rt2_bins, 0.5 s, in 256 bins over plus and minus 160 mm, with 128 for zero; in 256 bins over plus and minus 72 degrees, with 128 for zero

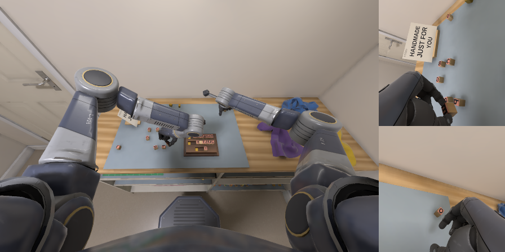R 624 -200 86, 0 0 -100, 86 -50 0, 16, tips 15 25 124, 15 69 125, 6 43 74, -10 41 66, -21 40 59. L 409 106 97, -26 28 -92, -73 -68 0, 6, tips 15 -31 124, 16 -61 125, 7 -44 66, -9 -41 58, -21 -40 53. Base. Head 0 54. Camera 108 -1 662, 58 0 -82, 0 -100 0

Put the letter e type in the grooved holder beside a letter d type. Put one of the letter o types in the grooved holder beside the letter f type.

0 176 89 117 128 128 109 212 128 128 128 128 128 128 128 128 128 128 128 128 128 128 128 173 42 118 128 128 61 255 128 128 128 128 128 128 128 128 126 128 127 127 128 128 127 128 128 128 128 128
